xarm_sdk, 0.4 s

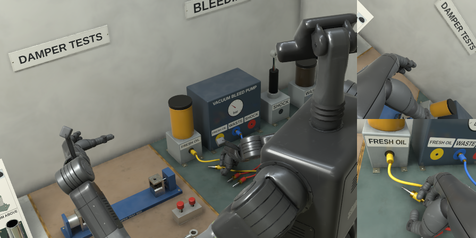R 466 -292 19, 34 28 -90, 63 -78 0, 11, tips 17 28 106, 18 66 108, 7 44 74, -10 40 66, -22 39 60. L 589 141 387, 14 -97 -17, -96 -18 21, 96, tips 15 12 123, 21 -106 124, 4 -106 125, -13 -107 122, -28 -104 102. Base. Camera -305 806 1124, 55 -63 -54, -79 -61 -8
right.set_servo_cartesian([466.2, -291.7, 19.2, -179.9, -26.0, 38.8])
right.set_gripper_position(101)
right.move_thumb(17.5, 28.3, 106.4)
right.move_index(17.6, 65.6, 108.0)
right.move_middle(6.5, 43.7, 74.3)
right.move_ring(-9.8, 40.3, 66.2)
right.move_little(-21.6, 38.9, 59.6)
left.set_servo_cartesian([588.7, 140.9, 386.7, 129.7, -74.2, -30.4])
left.set_gripper_position(850)
left.move_thumb(15.0, 12.0, 123.1)
left.move_index(21.1, -105.6, 124.2)
left.move_middle(4.0, -106.2, 125.3)
left.move_ring(-12.6, -106.9, 121.5)
left.move_little(-28.1, -104.4, 102.2)
base.move(0.0, 0.0, 0.0)

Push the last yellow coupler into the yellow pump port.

right.set_servo_cartesian([481.2, -311.0, 19.8, -180.0, -26.0, 38.8])
right.set_gripper_position(104)
right.move_thumb(17.5, 28.5, 106.7)
right.move_index(17.5, 65.4, 107.8)
right.move_middle(6.5, 44.1, 74.0)
right.move_ring(-10.2, 40.7, 65.8)
right.move_little(-21.4, 39.0, 59.6)
left.set_servo_cartesian([588.7, 140.8, 386.7, 129.9, -74.3, -30.6])
base.move(0.2, 0.0, 0.0)
